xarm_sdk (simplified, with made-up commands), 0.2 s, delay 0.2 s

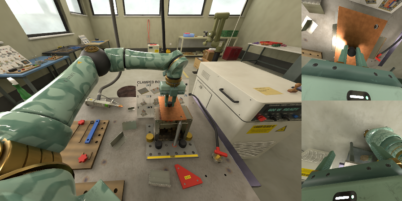R 267 -480 252, -1 0 -100, -91 42 1, 110. L 544 189 280, 0 1 -100, 59 -81 -1, 23. Base. Head 33 37. Camera 151 48 610, 67 44 -60, 55 -84 0
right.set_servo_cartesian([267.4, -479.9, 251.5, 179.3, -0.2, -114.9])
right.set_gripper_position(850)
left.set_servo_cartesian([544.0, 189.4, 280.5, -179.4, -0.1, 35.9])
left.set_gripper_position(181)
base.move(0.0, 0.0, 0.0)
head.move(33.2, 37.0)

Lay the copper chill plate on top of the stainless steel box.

right.set_servo_cartesian([266.7, -480.1, 251.6, 179.4, -0.2, -114.9])
left.set_servo_cartesian([543.2, 189.6, 278.0, -179.5, -0.1, 35.8])
left.set_gripper_position(96)
